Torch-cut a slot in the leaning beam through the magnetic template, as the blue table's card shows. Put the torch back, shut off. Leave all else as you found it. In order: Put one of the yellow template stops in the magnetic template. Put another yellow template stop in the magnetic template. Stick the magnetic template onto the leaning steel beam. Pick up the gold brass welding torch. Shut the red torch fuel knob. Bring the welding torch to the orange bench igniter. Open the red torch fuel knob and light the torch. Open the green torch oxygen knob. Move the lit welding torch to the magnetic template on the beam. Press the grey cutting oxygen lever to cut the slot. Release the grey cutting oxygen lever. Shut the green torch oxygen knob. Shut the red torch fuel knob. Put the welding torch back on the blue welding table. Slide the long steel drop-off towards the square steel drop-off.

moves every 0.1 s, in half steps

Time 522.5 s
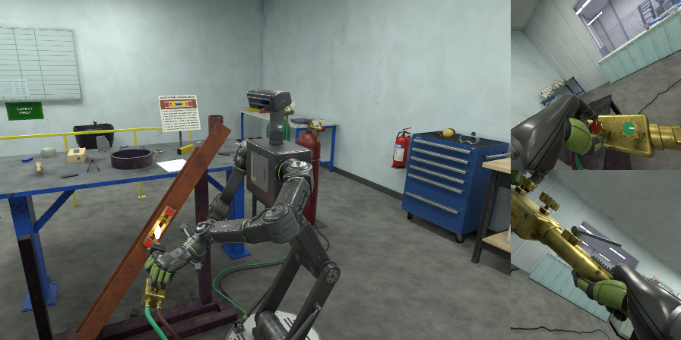C517 R396694527431559457446419476000t576559600i520534582m506528575r492525573l481526574e461665625 L425667476466591477565541565012t515472624i515434626m506457574r490459566l479461559e520606467

Lt500498499i500504499
Lt501492498i501509497m500500498r500500498l500500499
Lt501487496i502514495m500500497r500500497l500500497
L501496503494516498500t501486496m500500497
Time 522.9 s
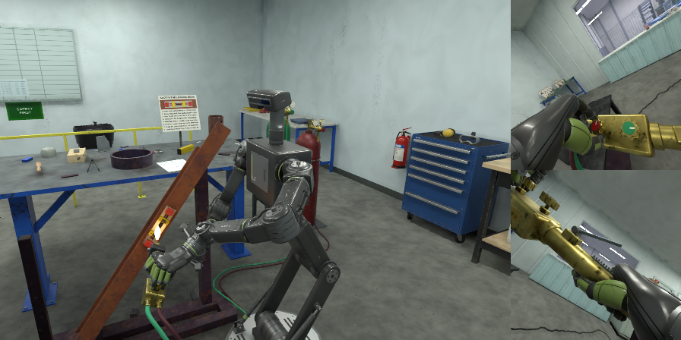C517 R396694527431559457446419476000t576559599i520534582m506528575r492525573l481526574e461665625 L424668476466591477566541564007t515470623i515438624m506456572r490459564l479461557e520606467

L501496503482548490500t501486496i502513496m500500497r500500497e529480489
L503494503472574484500m500500497r500500497l501499498
L502492505469582481500t500487496i502512496m500500497l501499498e534460488
L504494508469584481500t500486496i502514496m500500497r500500497l501499498e520452492
